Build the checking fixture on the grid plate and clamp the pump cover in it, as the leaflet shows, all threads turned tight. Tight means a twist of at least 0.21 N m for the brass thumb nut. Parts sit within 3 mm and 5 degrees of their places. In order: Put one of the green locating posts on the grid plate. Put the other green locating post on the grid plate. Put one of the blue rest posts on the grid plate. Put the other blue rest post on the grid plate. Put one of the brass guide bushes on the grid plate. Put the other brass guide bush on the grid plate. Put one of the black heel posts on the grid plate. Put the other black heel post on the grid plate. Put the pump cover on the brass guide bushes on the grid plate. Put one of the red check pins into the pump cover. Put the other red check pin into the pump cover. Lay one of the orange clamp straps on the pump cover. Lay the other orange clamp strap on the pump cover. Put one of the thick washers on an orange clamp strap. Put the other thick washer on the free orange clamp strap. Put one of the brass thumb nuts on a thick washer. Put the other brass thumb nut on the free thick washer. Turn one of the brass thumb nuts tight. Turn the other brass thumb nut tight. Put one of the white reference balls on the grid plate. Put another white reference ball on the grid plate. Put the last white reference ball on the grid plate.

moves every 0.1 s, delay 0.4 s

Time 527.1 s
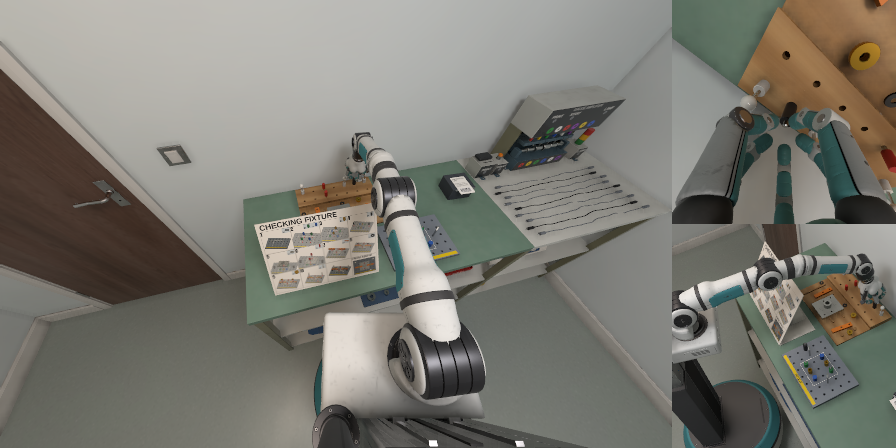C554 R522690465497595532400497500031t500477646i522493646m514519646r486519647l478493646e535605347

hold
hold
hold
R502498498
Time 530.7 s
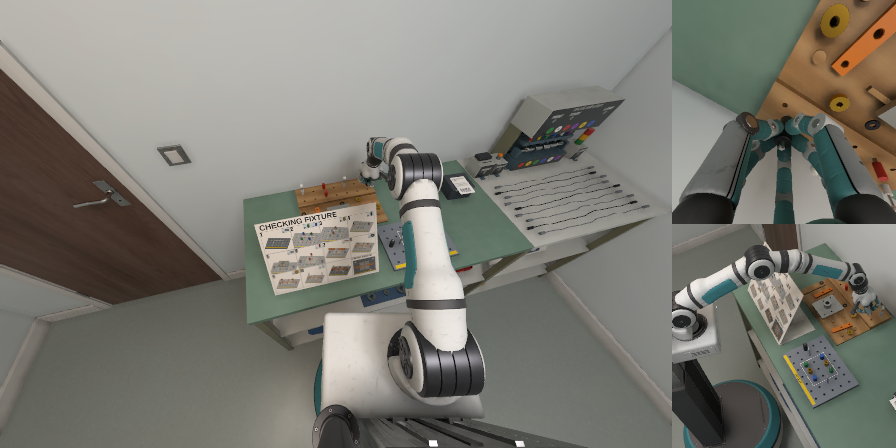C554 R538688453499595530401495514014t500485645i515495645m509512645r492512645l486495644e542581341

R541495465498515500500
R541495465498515500500
R541496465498514500500
R541496466498514500500
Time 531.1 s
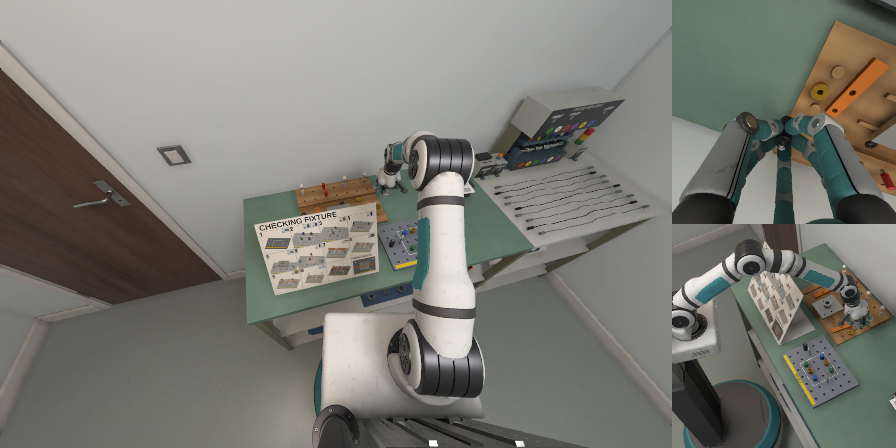C554 R558687436504596526407494537013t500485645i515495645m509512645r492512645l486495644e549569335

R541496466498514500500
R541496465499514500500
R540496465499514500500
R540495465499513499500
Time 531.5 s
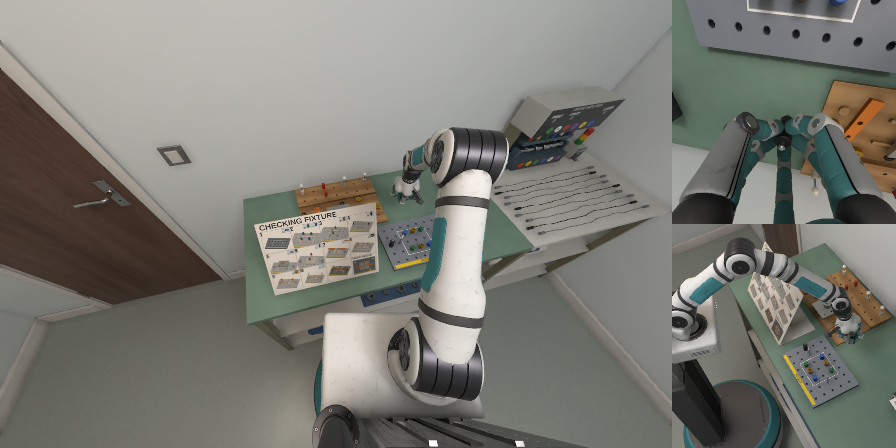C554 R576685421509597522417495556013t500485645i515495645m509512645r492512645l486495644e556561328

R541496466499512499500
R540497466499512499500
R536500469499510499500
R529505474500508499500
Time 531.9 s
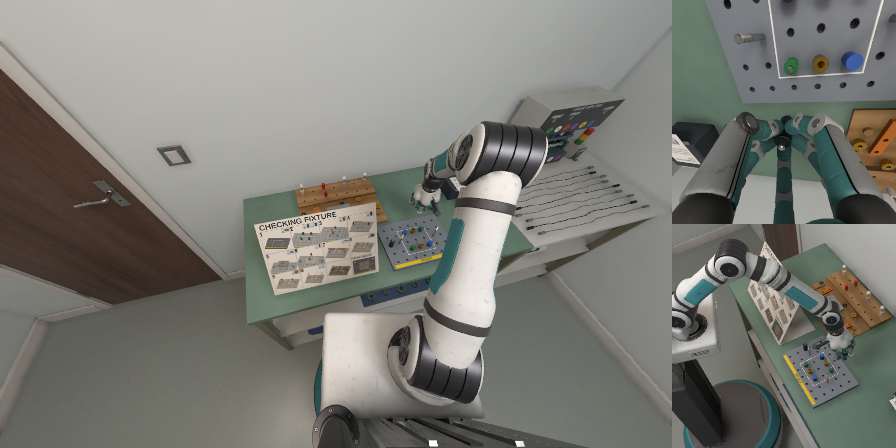C554 R593684405513597518431496573013t500485645i515495645m509512645r492512645l486495644e563555321

R518517484500505499500
R507528493
R502527498500501500500
R500519499i471510477m483475477r517475477l528509479
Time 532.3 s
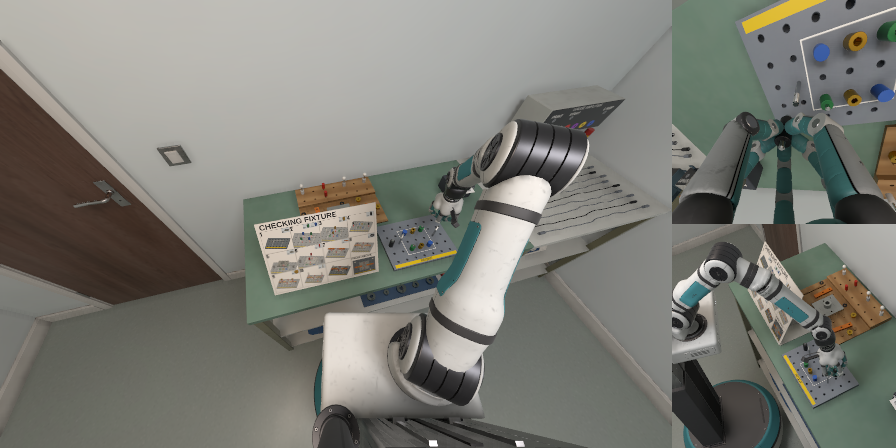C554 R610683391517597515445497583013t500485645i515495645m509512645r492512645l486495644e569551315

R500508498
hold
hold
R499499499
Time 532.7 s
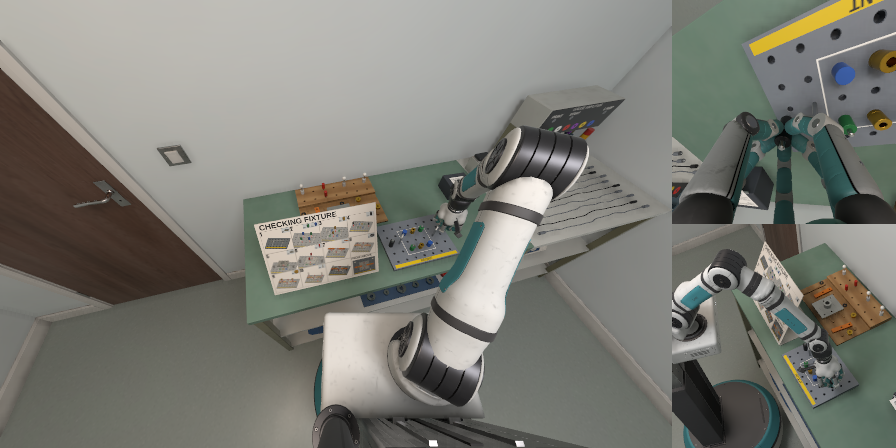C554 R615694387518597514449497586013t500485645i515495645m509512645r492512645l486495644e573556318

hold
R499501500
R499503501
R500504500
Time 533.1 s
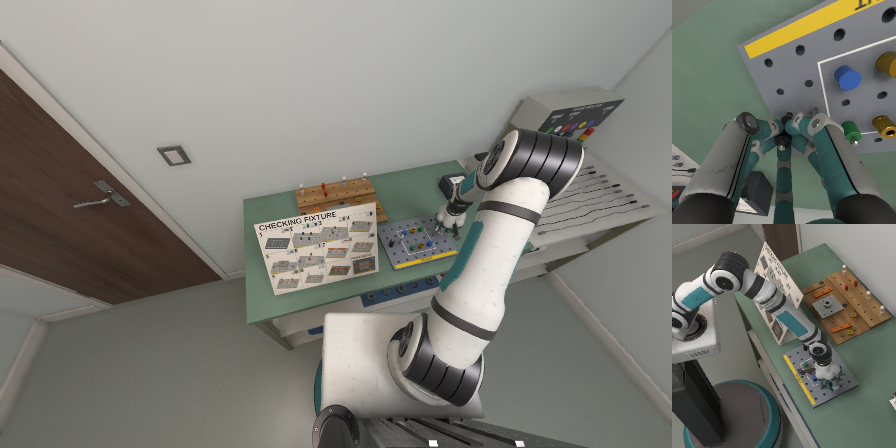C554 R615696387518597514449497586013t500485645i515495645m509512645r492512645l486495644e574557319

R500504500
R500504499
R500504499
R500504499
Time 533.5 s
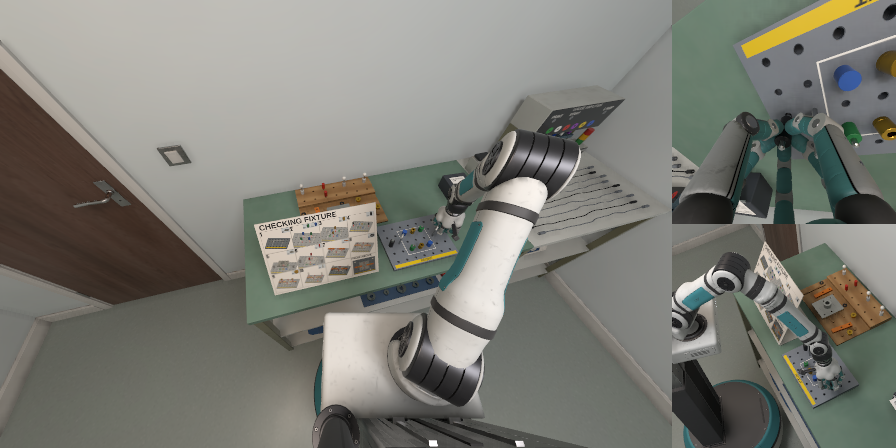C554 R615697387518597514449497586013t500485645i515495645m509512645r492512645l486495644e574558320

R500504499
R500502499
hold
hold
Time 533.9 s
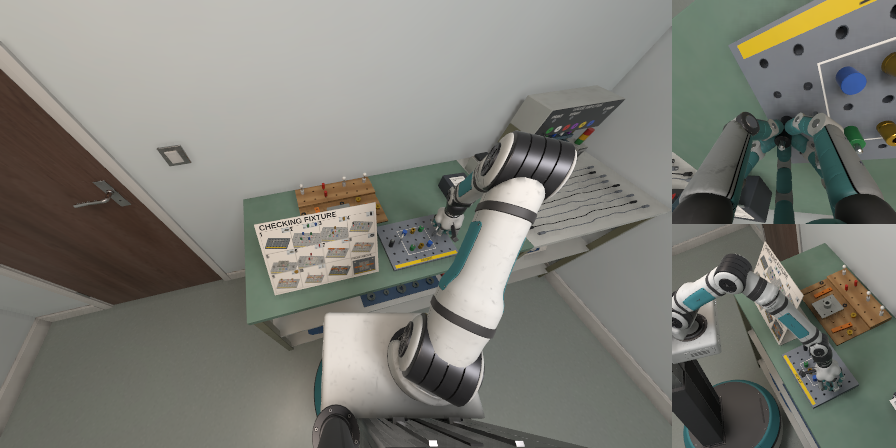C554 R615700387518597514449497586013t500485645i515495645m509512645r492512645l486495644e575559321

hold
R499500499t500518488i476508482m486479482r514479483l523508484
Rt500507496i490503494m494491494r506491494l509503495
Rt500499500i500500501m500500501r501500500l501500500
Ri501500500m500501500r500501500l499500500
R500500499
Rt500500499i501500499m501500499r500500499l500500499
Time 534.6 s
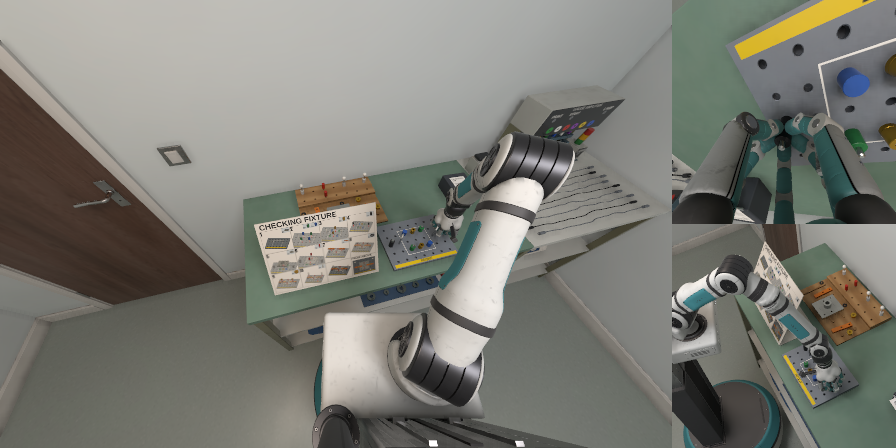C554 R615701387518597514449497586014t500485645i515495645m509512645r492512645l486495644e575560321

Rt500498499i502499499m502501499r499501499l499500499
Rt500493500i507498500m505506500r495506500l494498500
Rt500487501i512496501m509511501r491511501l487496501
Rt500486502i513496502m509512502r491512502l485495502
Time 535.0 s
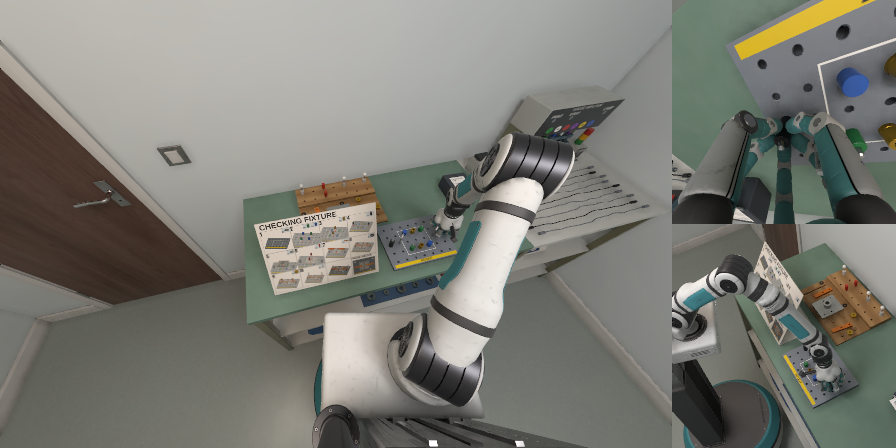C554 R615701387518597514449497586018t500483645i516495645m509514645r491514646l483494645e575560322

Rl490497501
Rm503505501l495499501
hold
Ri502499500
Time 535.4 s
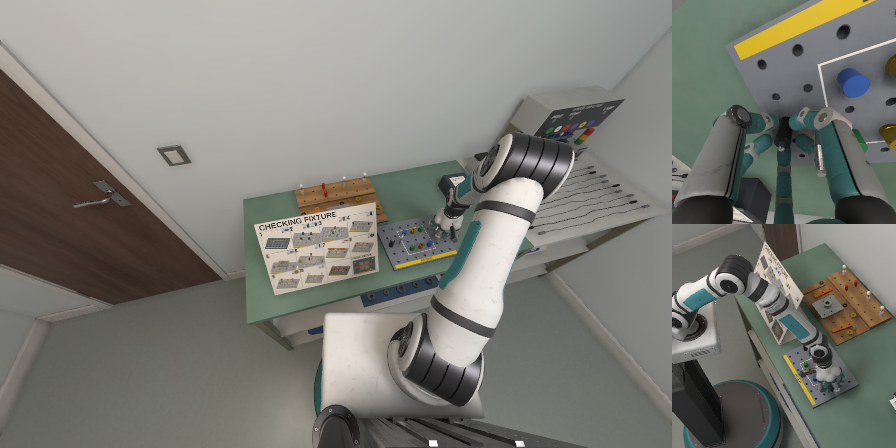C554 R615701387518597514449497586036t500473645i525492645m515521645r485521646l476492645e575560321

R500498499
R500490499
R500479499
R500466499
R498459499
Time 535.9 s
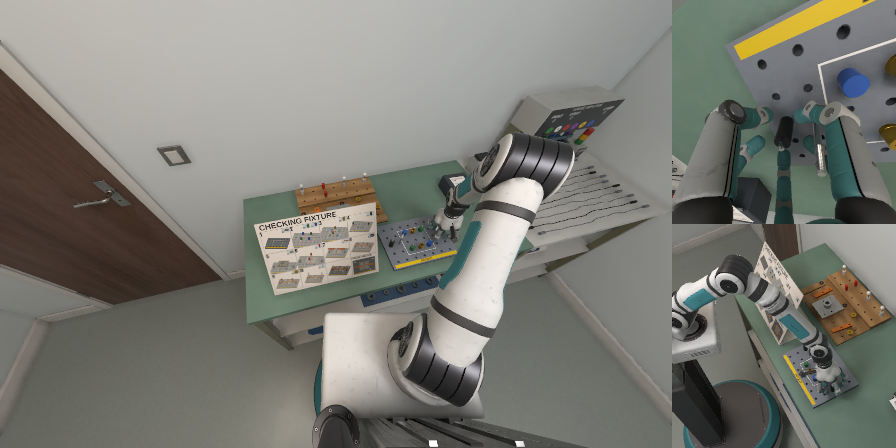C554 R615701387518597514449497586051t500466647i531490646m520527647r480527647l468490646e575560321

R488464502499499501500
R475475505498498501500
R462487510498497501500
R453496513498496501500
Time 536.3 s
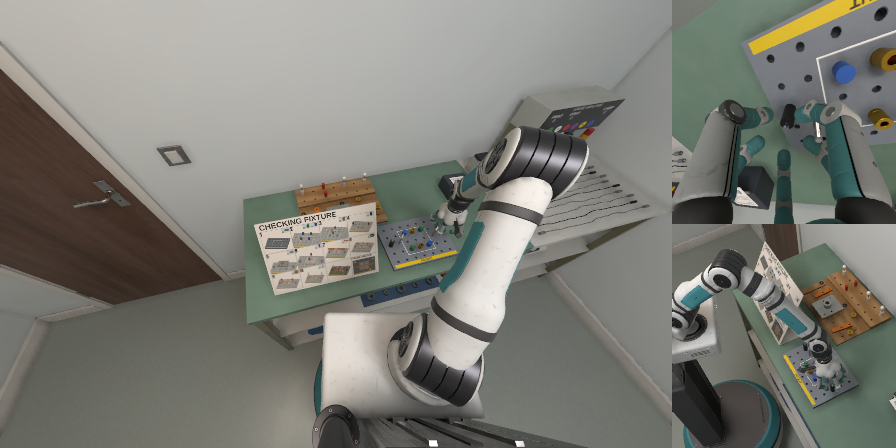C554 R615690387518597514449497586051t500466647i533489646m520527647r480527647l468490646e573555318

R448501514498495502500
R448504515498494502500
R449505515497493502500
R450505516497492503500
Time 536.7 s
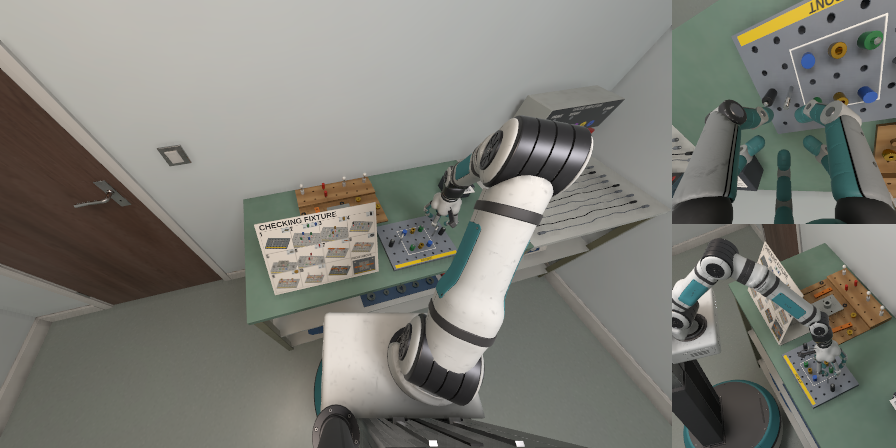C554 R603681391517598512446498584051t500466647i533489646m520527647r480527647l468490646e566549314

R450506516497491504500
R449506515496491504500
R449506514496491503500
R449506513497492503500
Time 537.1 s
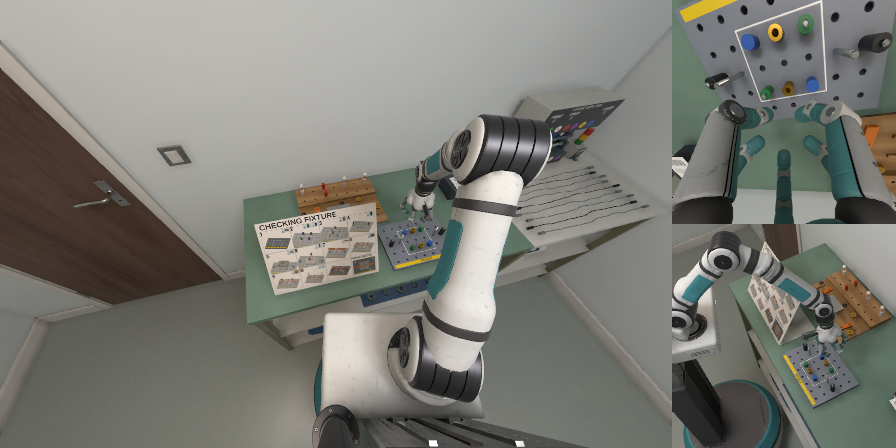C554 R580683398513599510438501579051t500466647i533489646m520527647r480527647l468490646e557551318

R449506511498492503500
R449505510498492503500
R448504508498494503500
R448504508498495503500
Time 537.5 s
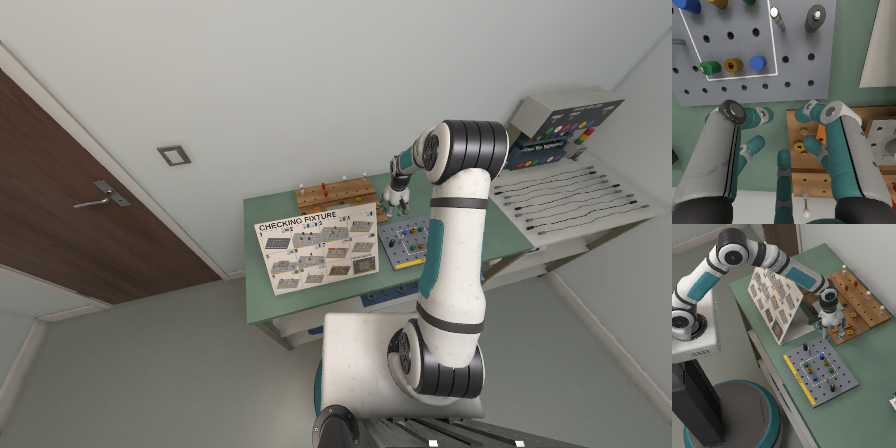C554 R557686405508600505428502570051t500466647i533489646m520527647r480527647l468490646e549555324

R447504506499495503500
R448504505499495503500
R451505504499496502500
R456508503499497502500
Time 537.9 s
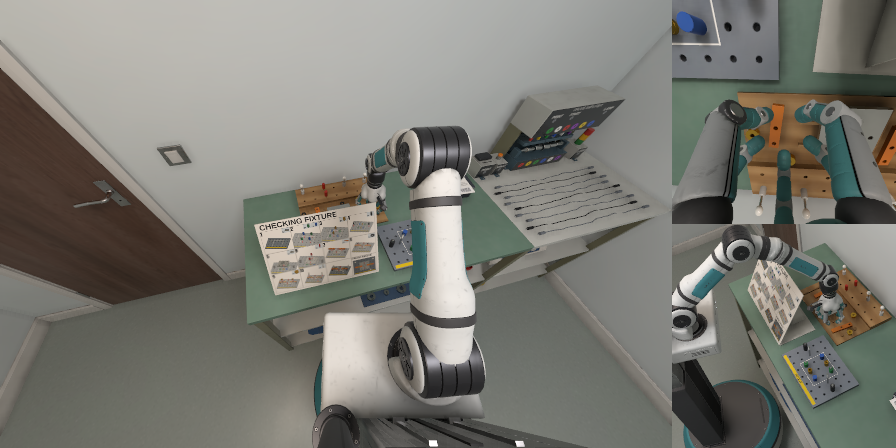C554 R534689409504600502421502562051t500466647i533489646m520527647r480527647l468490646e540560329

R469509502
R482508501500499501500
R493505500
R499501499
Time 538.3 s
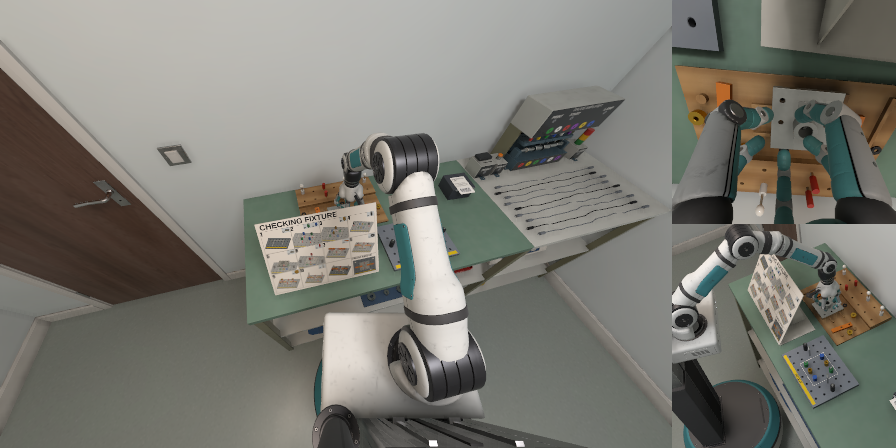C554 R512691412501600500417501556051t500466647i533489646m520527647r480527647l468490646e530566332

hold
hold
R502507500
R503514501
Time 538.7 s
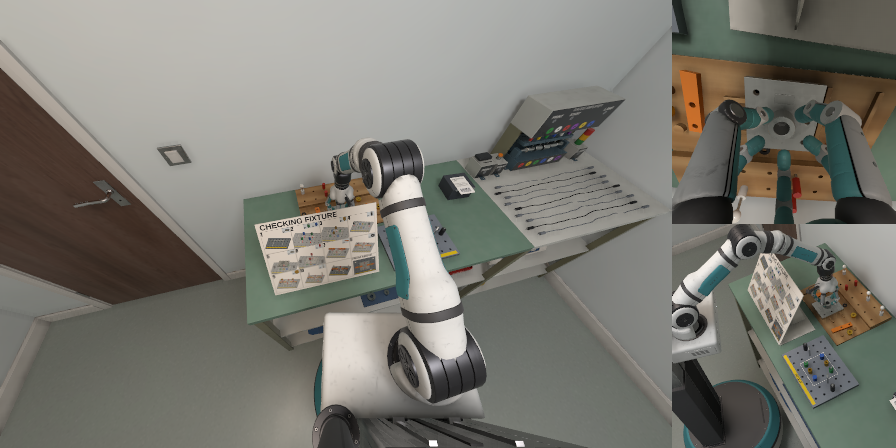C554 R504695413500600500417500555051t500466647i533489646m520527647r480527647l468490646e525570333

R503514501
R502509500
R501505498
hold
hold
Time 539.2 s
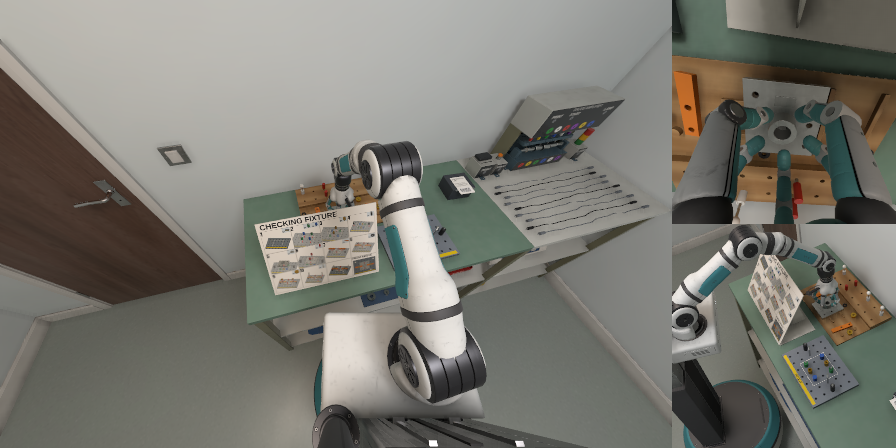C554 R505698413500600500417500555051t500466647i533489646m520527647r480527647l468490646e525573335

hold
Rt500504500i498501500m498497500r502497500l503501500
Rt500507500i494502500m496494500r503496500l506502500
Rt500505500i491503500m494492500r503496500l509503500
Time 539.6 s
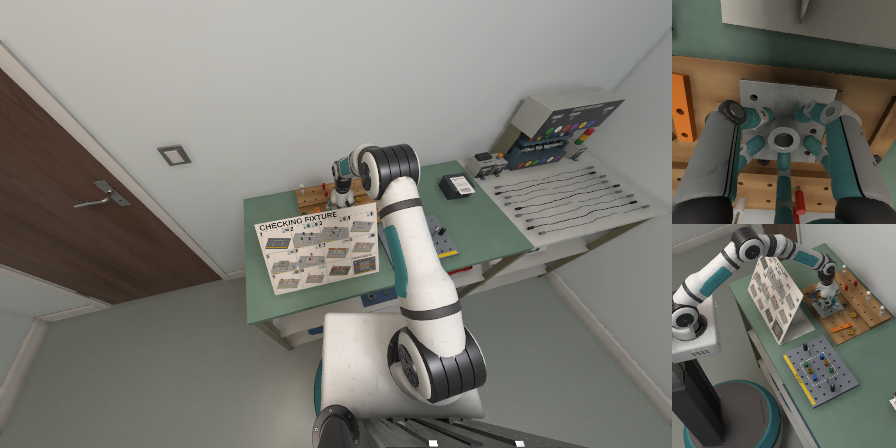C554 R505701413500600500417500555051t500466647i533489646m520527647r480527647l468490646e525574336

Rt500505500i491503500m497496500r503495500l505501500
Rt500505500i496501500m497496500r503495500l505501500
Rt500501499m499498499r501499499l502500499
Rt500507496i490503495m493490494r507491494l512504494
Rt500516491i477507486m485480485r514481486l524508486
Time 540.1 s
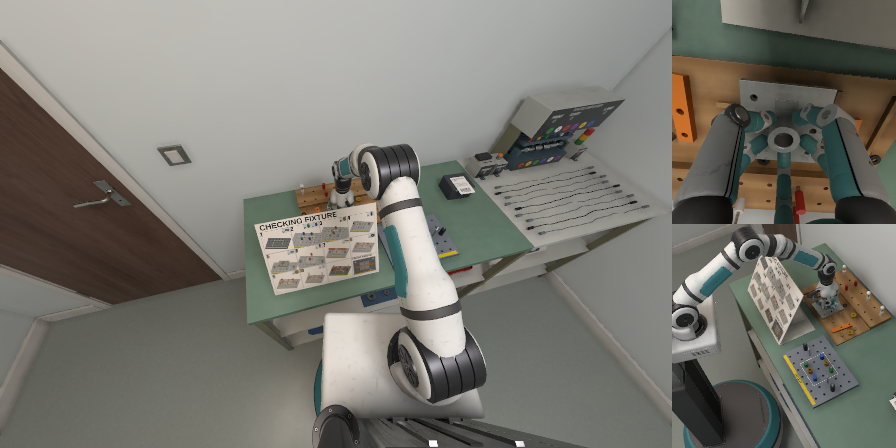C554 R505701413500600500417500555040t500472647i526492646m516521647r483523647l474492647e525574336

Rt500524486i468511477m479472476r520473478l533511477
Rl533511477
R502493499m480473478
R503484499501501500500i470510479
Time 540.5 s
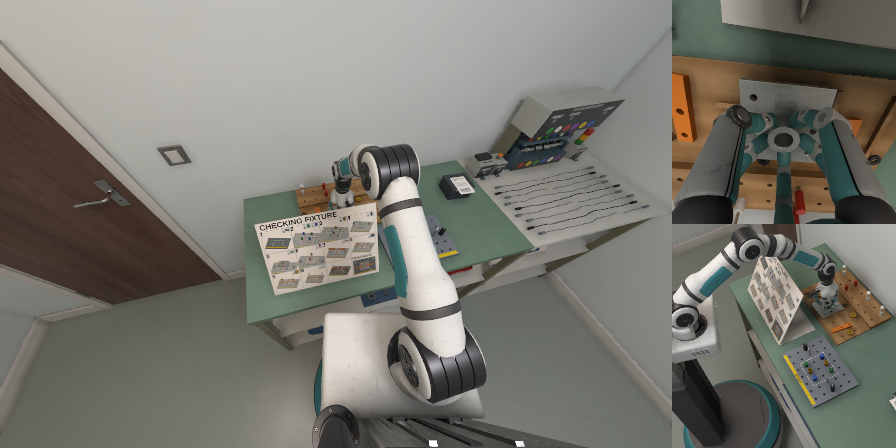C554 R505701413500600500417500555035t500475646i524492646m515520646r485521646l476492646e525574336

R513478499501504500500
R528476498500508501500
R542480497500512501500
R549484497500515500500
R550486497500518500500
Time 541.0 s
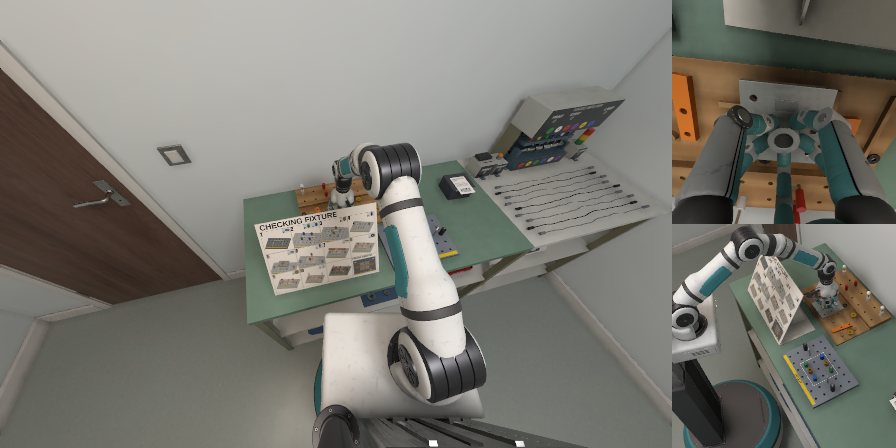C554 R505699413500600500417500556031t500477645i522493645m514519645r486520645l477493646e525573334

R550487498500521500500
R550487497499525500500
R549486495499530500500
R546484492500533499500
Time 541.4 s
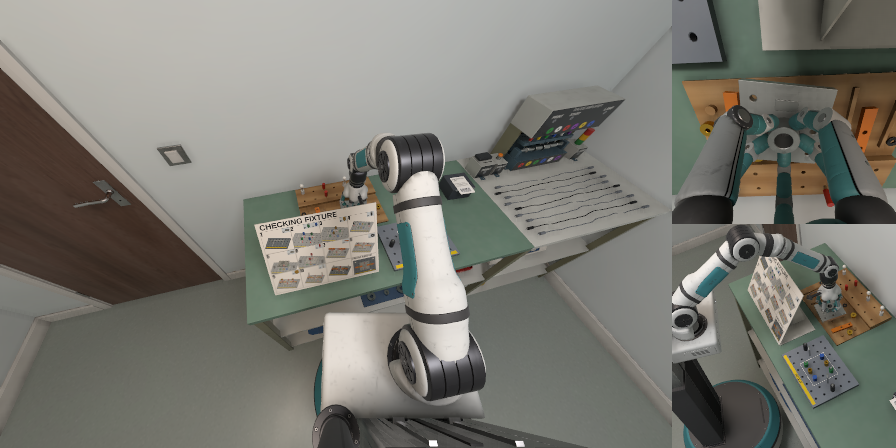C554 R521691412499600501428499569031t500477645i522493645m514519645r486520645l477493646e534565332

R542484487500535499500
R539484482500535500500
R539485476500534500500
R539486471500531500500
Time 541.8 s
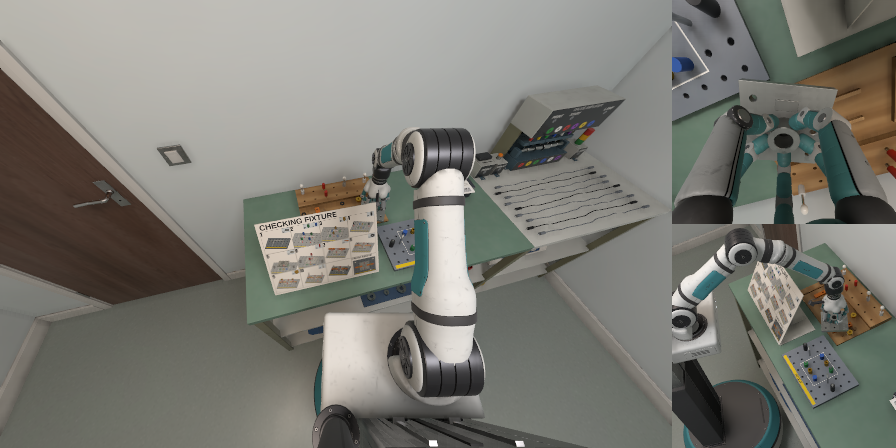C554 R542686411499600500459499591031t500477645i522493645m514519645r486520645l477493646e544561329

R538488468500526500500
R538491466500521500500m479473478r518474480l533510477
R538495465499517500500
R536500467499514500500
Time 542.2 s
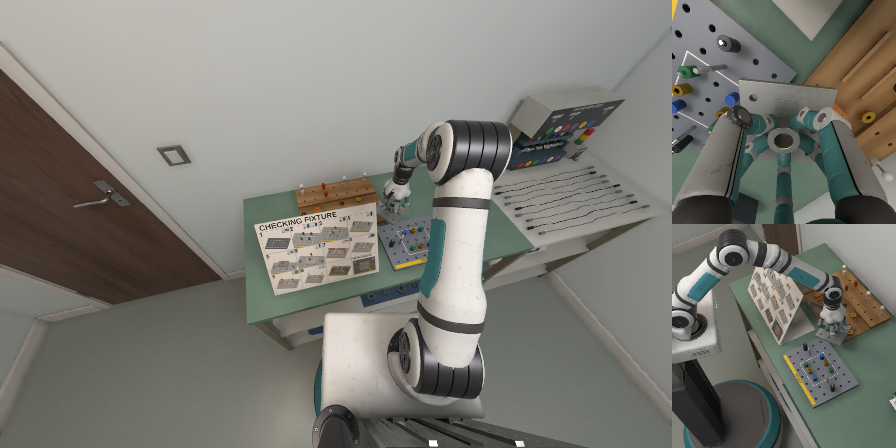C554 R558681405499600501504499600031t500477645i522493645m514519645r486520645l477493646e551554323

R531505471500511499500
R522513479500508499500
R512522488499505500500
R504526495499503500500
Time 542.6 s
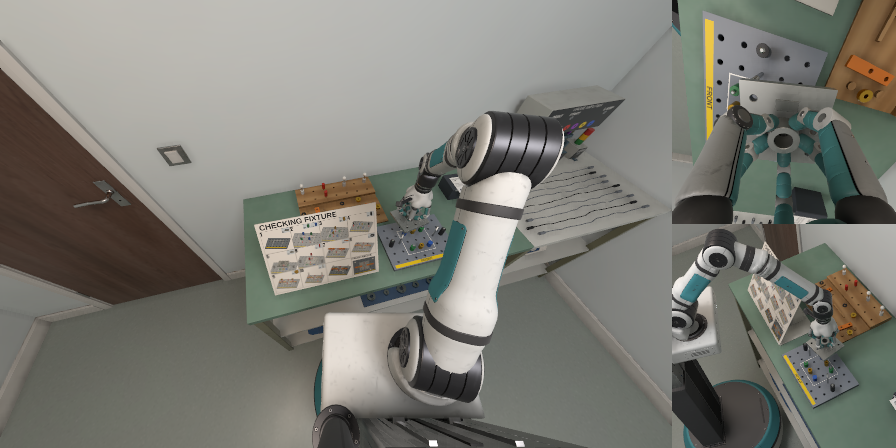C554 R577677389499600501543500590031t500477645i522493645m514519645r486519645l477492646e558547314

R501521498
R500511499
hold
hold
